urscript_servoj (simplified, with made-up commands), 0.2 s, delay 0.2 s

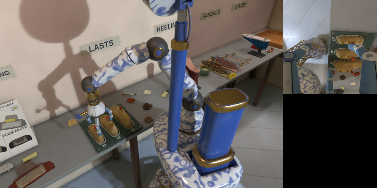R joints -76 26 6 95 -5 60 92, 145 468 219, 3 -1 -100, 99 -14 4, 108, tips 0 -62 147, 54 31 147, -54 31 147. Torso joints 535. Base. Camera -599 425 922, 78 -20 -59, -28 -96 -5
servoj([-1.3325, 0.4498, 0.1023, 1.6556, -0.0923, 1.0419, 1.6079])
rq_move(61)
set_thumb([0.000, -0.062, 0.147])
set_index([0.054, 0.031, 0.147])
set_middle([-0.054, 0.031, 0.147])
set_torso([0.535])
set_base([0.000, 0.000, 0.0000])

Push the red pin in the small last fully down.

servoj([-1.3706, 0.4093, 0.1172, 1.6923, -0.0890, 1.0534, 1.6588])
rq_move(0)
set_thumb([0.000, -0.080, 0.148])
set_index([0.071, 0.041, 0.146])
set_middle([-0.071, 0.041, 0.146])
